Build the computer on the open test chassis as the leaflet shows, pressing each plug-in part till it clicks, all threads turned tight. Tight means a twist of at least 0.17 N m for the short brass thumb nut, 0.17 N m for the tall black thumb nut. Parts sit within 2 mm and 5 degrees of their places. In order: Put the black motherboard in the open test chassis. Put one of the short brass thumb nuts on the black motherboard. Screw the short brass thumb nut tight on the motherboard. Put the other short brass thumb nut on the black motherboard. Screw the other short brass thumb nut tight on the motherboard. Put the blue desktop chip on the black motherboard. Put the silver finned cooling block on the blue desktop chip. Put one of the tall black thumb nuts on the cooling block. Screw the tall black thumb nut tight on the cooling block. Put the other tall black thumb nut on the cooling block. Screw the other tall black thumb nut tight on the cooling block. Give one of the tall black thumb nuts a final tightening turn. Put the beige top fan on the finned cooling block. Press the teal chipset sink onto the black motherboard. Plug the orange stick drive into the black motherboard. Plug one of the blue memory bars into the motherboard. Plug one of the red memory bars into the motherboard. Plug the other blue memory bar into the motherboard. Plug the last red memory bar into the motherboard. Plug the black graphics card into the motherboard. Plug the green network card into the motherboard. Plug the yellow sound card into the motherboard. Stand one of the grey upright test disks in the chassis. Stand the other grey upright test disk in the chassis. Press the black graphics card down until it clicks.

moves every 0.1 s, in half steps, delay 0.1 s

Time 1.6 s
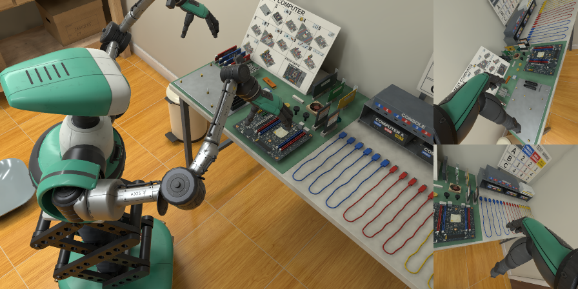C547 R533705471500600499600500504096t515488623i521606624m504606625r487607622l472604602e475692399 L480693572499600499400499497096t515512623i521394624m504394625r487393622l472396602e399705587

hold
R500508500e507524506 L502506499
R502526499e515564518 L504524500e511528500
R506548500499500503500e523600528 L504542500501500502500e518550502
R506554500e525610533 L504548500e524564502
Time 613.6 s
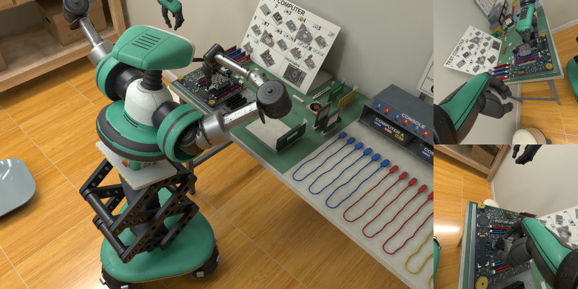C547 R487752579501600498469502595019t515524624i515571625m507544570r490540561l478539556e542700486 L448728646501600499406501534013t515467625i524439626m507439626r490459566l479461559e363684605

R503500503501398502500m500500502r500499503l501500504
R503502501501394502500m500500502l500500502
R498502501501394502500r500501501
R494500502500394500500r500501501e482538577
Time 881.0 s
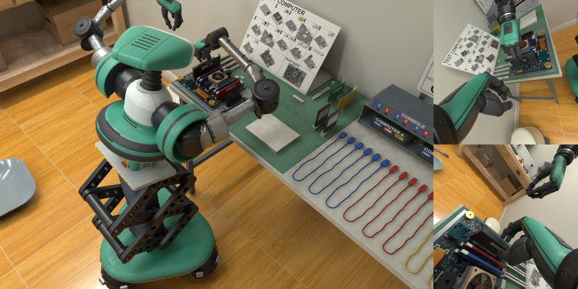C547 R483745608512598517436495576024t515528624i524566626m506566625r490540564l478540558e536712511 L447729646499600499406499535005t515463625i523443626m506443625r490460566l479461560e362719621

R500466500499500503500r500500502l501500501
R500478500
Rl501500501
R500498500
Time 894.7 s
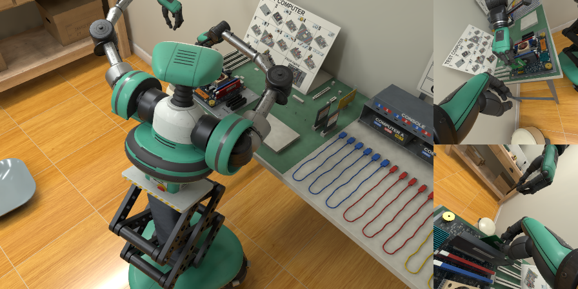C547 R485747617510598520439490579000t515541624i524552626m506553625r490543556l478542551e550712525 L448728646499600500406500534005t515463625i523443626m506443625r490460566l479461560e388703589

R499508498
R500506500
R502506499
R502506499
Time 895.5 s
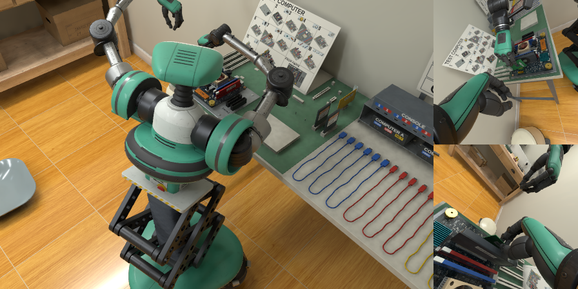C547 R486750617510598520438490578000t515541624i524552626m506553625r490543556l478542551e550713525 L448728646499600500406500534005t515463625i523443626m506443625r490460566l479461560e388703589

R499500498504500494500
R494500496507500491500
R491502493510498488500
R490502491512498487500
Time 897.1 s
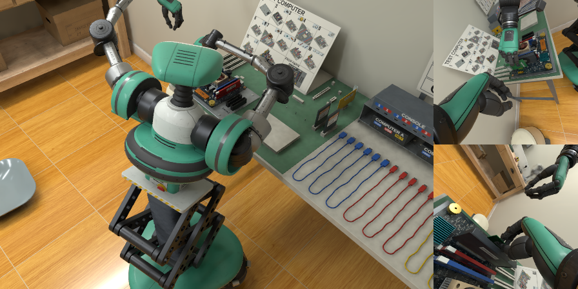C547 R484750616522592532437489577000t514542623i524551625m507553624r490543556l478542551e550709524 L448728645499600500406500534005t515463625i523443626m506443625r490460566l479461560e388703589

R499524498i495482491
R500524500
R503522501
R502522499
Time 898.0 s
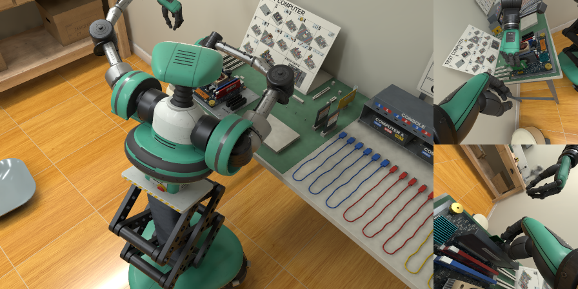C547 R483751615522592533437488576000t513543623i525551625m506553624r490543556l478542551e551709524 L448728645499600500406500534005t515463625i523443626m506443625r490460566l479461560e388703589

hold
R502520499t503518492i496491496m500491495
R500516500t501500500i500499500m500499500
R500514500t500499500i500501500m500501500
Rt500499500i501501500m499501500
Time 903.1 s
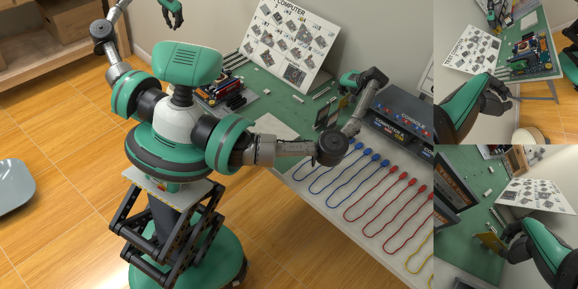C547 R625753557527592529434496575016t515532624i524562625m506562625r490540566l479540559e584725460 L448728646499600499406500534005t515463625i523443626m506443625r490460566l479461560e388703589

hold
hold
R500500500t500504500i500495500m500495500
hold
Ri500494500m500495500
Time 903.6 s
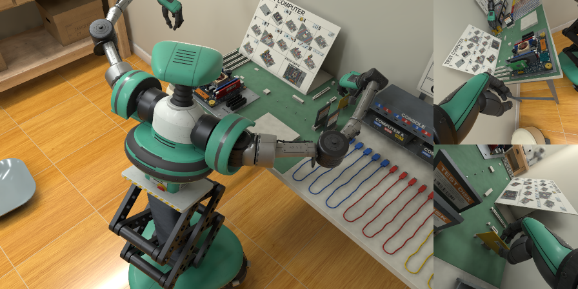C547 R625754557527592529434496575012t515533624i524560626m506560625r490540566l479540559e584725460 L448728646499600500406500534005t515463625i523443626m506443625r490460566l479461560e388703589

Rt500503500i500494500m500495500
Rt500503500i500494500m500495500
Rt500503501i499495500m500495500
Rt500504501m500496500
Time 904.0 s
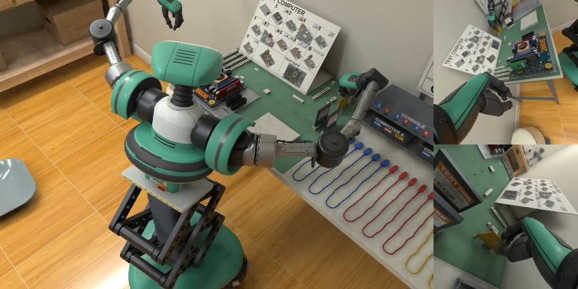C547 R625754557527592529434496575001t515537624i524553626m506554625r490540566l479540559e584725460 L448728646499600500406500534005t515463625i523443626m506443625r490460566l479461560e388703589

Rt500501500m500499500
Rt501506497i499496498m500498498
Rt501512495i498493497m500495497r500500497l500500498
Rt502516494i498492497m499493496
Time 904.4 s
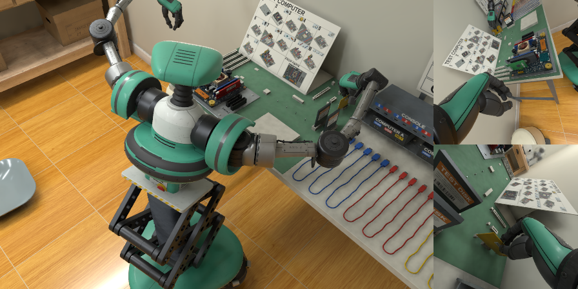C547 R625754557527592529434496575000t515539624i523551625m506552625r490540565l479540559e584725460 L448728646499600500406500534005t515463625i523443626m506443625r490460566l479461560e388703589

Rt502514495r500500497l501500497
Rt502515495i498492497r500500497
Rl501501498
Rr500500497l500500498
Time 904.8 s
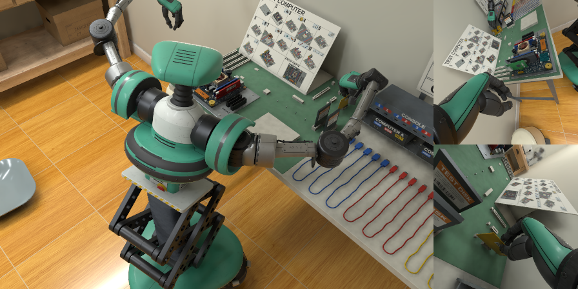C547 R625754557527592529434496575000t515539624i523551626m505551625r490540560l479540554e584725460 L448728646499600500406500534005t515463625i523443626m506443625r490460566l479461560e388703589

hold
Rt501514494r500501497l500500498
R499492498
R499484498
R490468497r500501498l500501498
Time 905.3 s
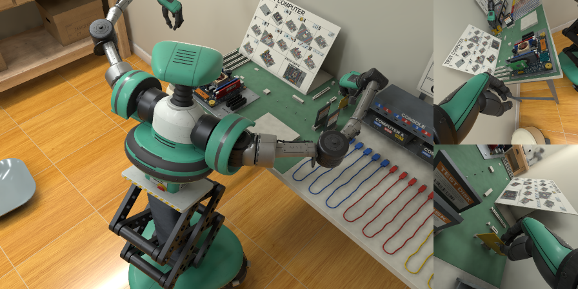C547 R625752557527592529434496575000t514539624i523550626m505551625r490541558l479540553e584725460 L448728646499600500406500534005t515463625i523443626m506443625r490460566l479461560e388703589

R476456492
R448448487
R417450484r500501499l500501499
R397454483
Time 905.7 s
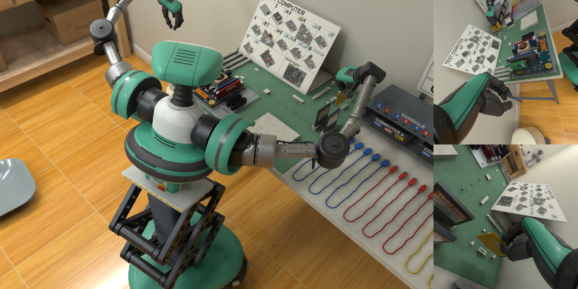C547 R615743555527592529434496575000t514539624i523550626m505551625r490541556l478541551e584723454 L449728646499600499406500534005t515463625i523443626m506443625r490460566l479461560e388703589

R389454482e492488450
R386456485e492486460
R383458491
R384458505
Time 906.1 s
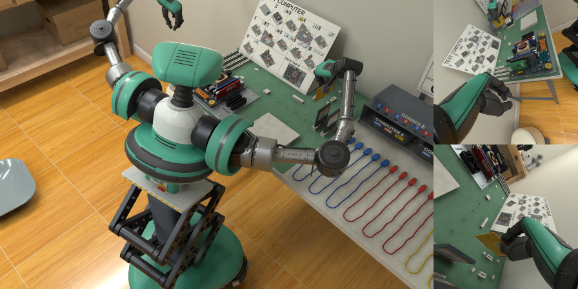C547 R592734552528591529434496575000t514539624i523550626m505551625r490542556l478542551e582721446 L448728646499600499406500534005t515463625i523443626m506443625r490460566l479461560e388704589

R386464521499500503500
R390470542498500505500
R393474557498502505500e508474561
R397478567498502505500e505466571
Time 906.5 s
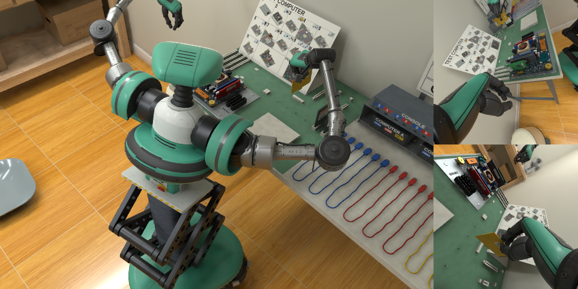C547 R569728560526593528435495576000t514539624i523550626m505551625r490542556l478542551e583717454 L448728646499600500406500534005t515463625i523443626m506443625r490460566l479461560e388703589

R400478570500502504500
R400478570500502504500
R400478570500502506500
R400478570500502506500
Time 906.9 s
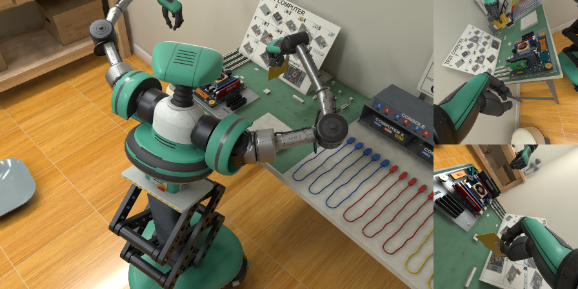C547 R549724574523594526436495577000t514539624i523550626m505551625r490542556l478542551e582710472 L448728646499600500406500534005t515463625i523443626m506443625r490460566l479461560e388703589

R400478570500502504500e472462590 Le500500500
R399478568500502504500e464460591
R399478568500502504500e457464589
R400480570500502504500e451468585
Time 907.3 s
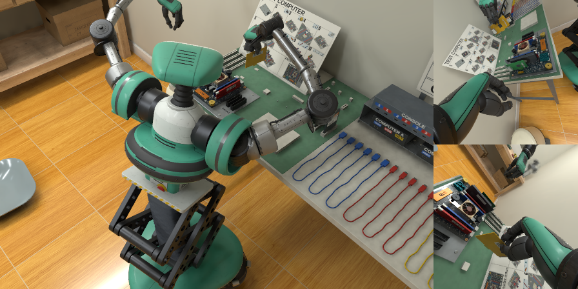C547 R526719590521595524438494578000t514539624i523550626m505551625r490542556l478542551e575703491 L448728646499600500406500534005t515463625i523443626m506443625r490460566l479461560e388703589

R400480570500502504500e440466585
R402480569500502504500e432468581
R402480569500502504500e425472578
R400486570500502504500e417480576
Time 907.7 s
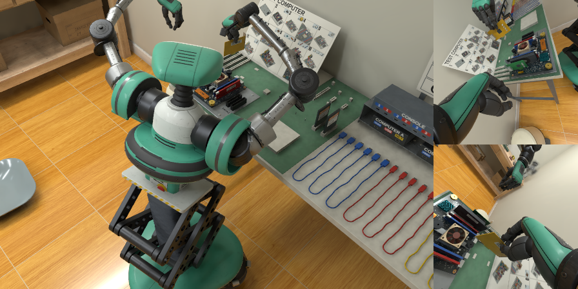C547 R508716603518596522439493579000t514539624i523550626m505551625r490542556l478542551e561696508 L448728646499600500406500534005t515463625i523443626m506443625r490460566l479461560e388703589

R398494570501502504500e414488571
R402518569501502504500e415498564
R409546564500502504500e423514557
R427576555500502504500e443530547
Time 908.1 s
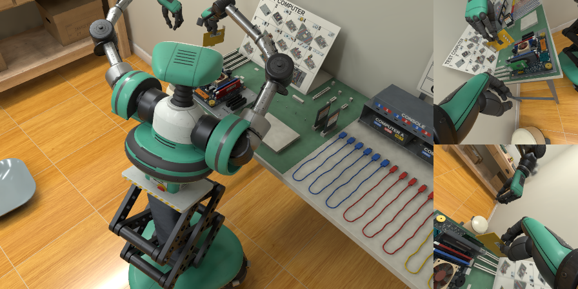C547 R487719617516596521441493580000t514539624i523550626m505551625r490542556l478542551e543696522 L448728646499600500406500534005t515463625i523443626m506443625r490460566l479461560e388703589

R451598540e470538535
R474604523e496540518
R489592511503500501500e510536509
R499572503e514526503
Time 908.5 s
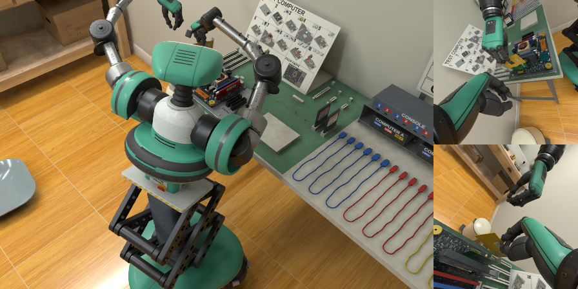C547 R480739623515597521441492580000t514539624i523550626m505551625r490542556l478542551e540703528 L448728646499600499406500534005t515463625i523443626m506443625r490460566l479461560e388704589

R500544500
R502524499
hold
hold
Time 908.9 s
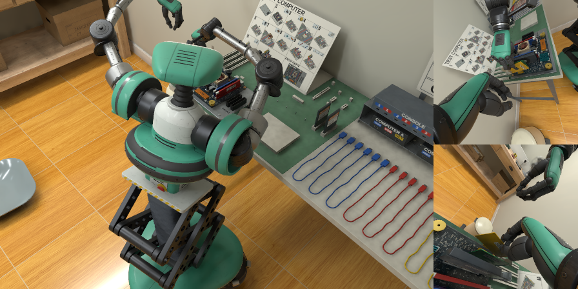C547 R480746623515597521441491580000t514539624i523550626m505551625r490542556l478542551e541705528 L448728646500600500406500534005t515463625i523443626m506443625r490460566l479461560e388703589

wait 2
Rt500514495i499493497m500494497r499501500
hold
R499500498
hold
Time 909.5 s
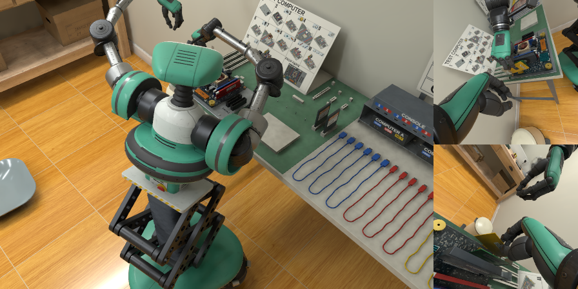C547 R480746623515597521441491580000t514539624i524550625m506552625r490543556l478542551e541706528 L448728646499600499406500534005t515463625i523443626m506443625r490460566l479461560e388703589

hold
R500498500502500499500
R501500497
R502502495506498498500
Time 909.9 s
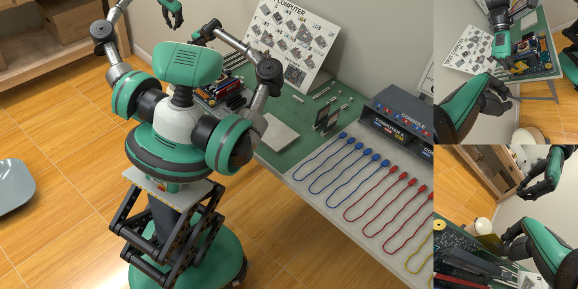C547 R480746622515596522441491580000t514539624i524550625m506552625r490543556l478542551e541705528 L448728646499600499406500534005t515463625i523443626m506443625r490460566l479461560e388703589

R503504492507496495500
R503504492507494495500
R502506493507494495500
R502508495
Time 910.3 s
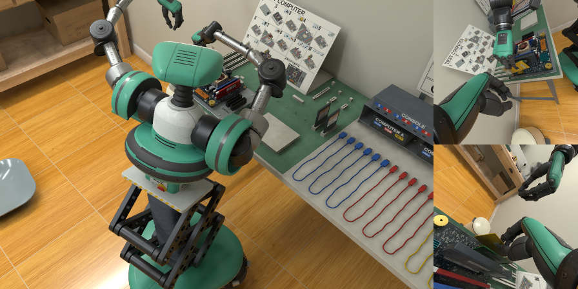C547 R480747621517595528438489577000t514539624i524550625m506552625r490543556l478542551e544705526 L448728646499600499406500534005t515463625i523443626m506443625r490460566l479461560e388703589

R503508497
R502506499
R500506500
hold
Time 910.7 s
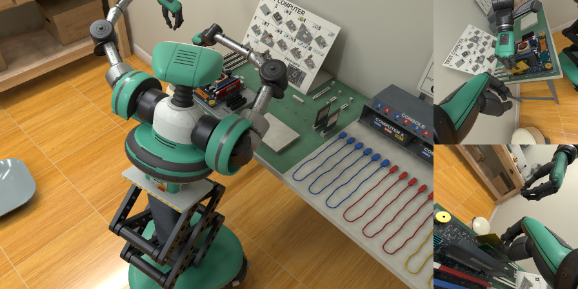C547 R481749621517595528438489577000t514539624i524550625m506552625r490543556l478542551e545706526 L448728646499600499406500534005t515463625i523443626m506443625r490460566l479461560e388703589

R499504498t502514495
R500502500
R503502503
R503500503502500499500
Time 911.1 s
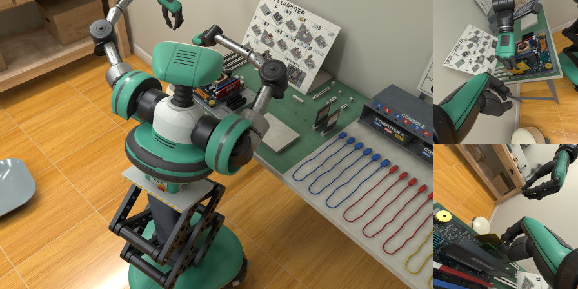C547 R481749622517595528438489577000t514539624i524550625m506552625r490543556l478542551e545706526 L448728646499600500406500534005t515463625i523443626m506443625r490460566l479461560e388703589

R503500501503500497500
R499500498506500493500
R494500496509500490500
R491500493511500489500
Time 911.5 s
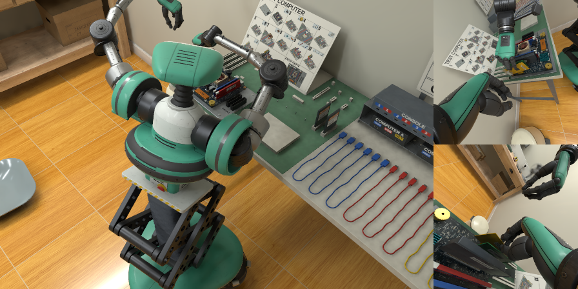C547 R481749622521593531437488577000t514539624i524550625m506552625r490543556l478542551e545705526 L448728646499600499406500534005t515463625i523443626m506443625r490460566l479461560e388703589

R490502491510500488500
R490504491510500488500
R490508491509500490500
R493508494504500494500
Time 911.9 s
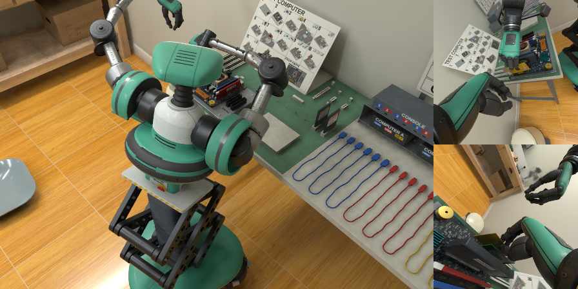C547 R480750620529588539436487576000t514539624i524550625m506552625r490543556l478542551e544703526 L448728646499600500406500534005t515463625i523443626m506443625r490460566l479461560e388703589

hold
R499508498499500498500
Re497492499
hold
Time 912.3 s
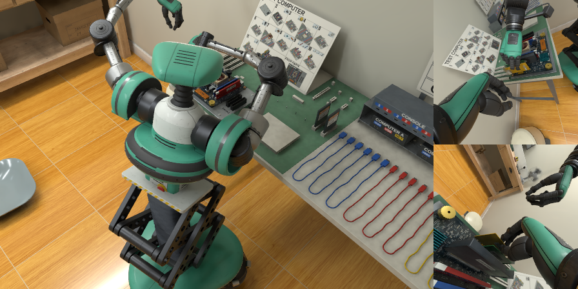C547 R479750620530587539436488576000t514539624i524550625m506552625r490543556l478542551e543702525 L448728646499600500406500534005t515463625i523443626m506443625r490460566l479461560e388703589

hold
hold
R500510500t504523490i496489495m500488494l501500501
R500516500t506534482i495483492m499483490
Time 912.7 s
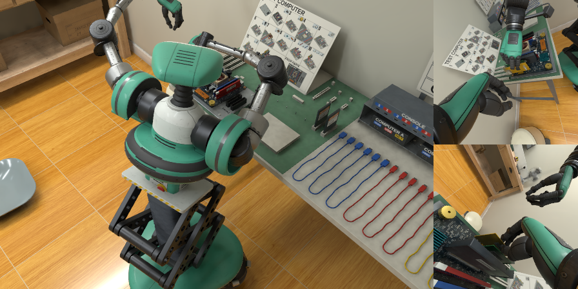C547 R479750620530587539436488576000t514540623i524550625m507552625r490543556l478542551e543701525 L448728645499600500406500534005t515463625i523443626m506443625r490460566l479461560e388703589

R500520500t507535481i495483491m497483489
R499522498i496482491m496482489
R500524500
R503522501
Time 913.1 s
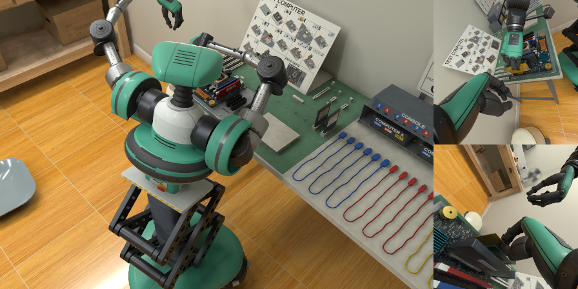C547 R479751620530587540436487576000t513541623i523550625m506551625r490543556l478542551e543702526 L448728645500600500406500534005t515463625i523443626m506443625r490460566l479461560e388703589

R503520501
R502522499
R502524499
R503526501
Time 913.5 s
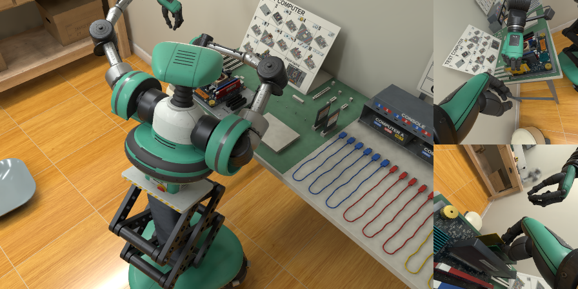C547 R479751620530587540436487576000t512541623i523550625m506552625r490543556l478542551e543702526 L448728645500600500406500534005t515463625i523443626m506443625r490460566l479461560e388703589

hold
R501526502
hold
hold
R502526499
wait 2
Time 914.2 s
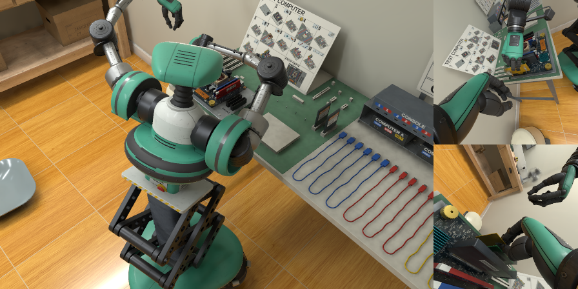C547 R479751620530587540436487576000t512541623i523550625m506552625r490543556l478542551e543702526 L448728645499600500406500534005t515463625i523443626m506443625r490460566l479461560e388703589

R503520501t504518493i498490496m500491495
R503514501t501500500i500499500m500499500
Rt500499500i500501500m500501500
R501512502t500498500i499501500m499501500
Rt501499500i500503500m499502500
